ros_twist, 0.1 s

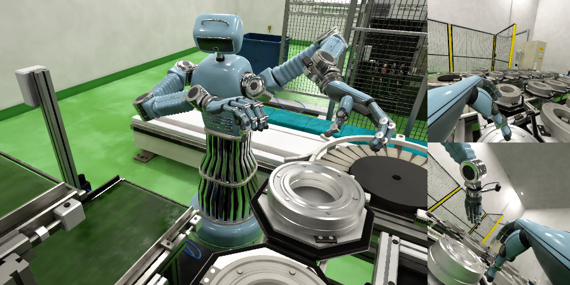R 549 350 403, 29 63 -72, 30 66 69, 84, tips 16 40 127, 25 140 127, 7 140 127, -11 140 122, -28 143 106. L 547 595 455, 70 -10 -70, -24 -97 -10, 85, tips 16 -38 127, 25 -140 127, 7 -140 127, -12 -141 122, -27 -144 106. Camera 1228 633 782, -75 -44 -49, -51 86 0

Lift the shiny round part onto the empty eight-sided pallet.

finished: true
